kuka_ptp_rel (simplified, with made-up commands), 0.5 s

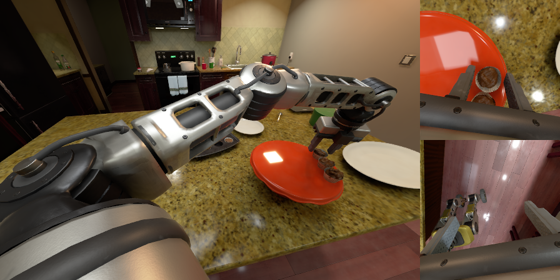R joints 10 136 15 98 140 -104 17, 299 -356 396, 0 0 -100, 0 -100 0, 110. L joints 102 2 -115 40 -77 79 71, 634 101 134, 20 14 -97, 58 -81 0, 49. Torso joints 465. Base. Head 49 35. Camera 97 67 440, 53 62 -58, 76 -65 0

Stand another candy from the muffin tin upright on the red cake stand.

R: PTP_REL {A1 0.09, A2 0.01, A3 0.00, A4 0.08, A5 0.03, A6 0.00, A7 0.05}
L: PTP_REL {A1 2.37, A2 2.24, A3 0.42, A4 3.39, A5 0.27, A6 1.15, A7 0.66}
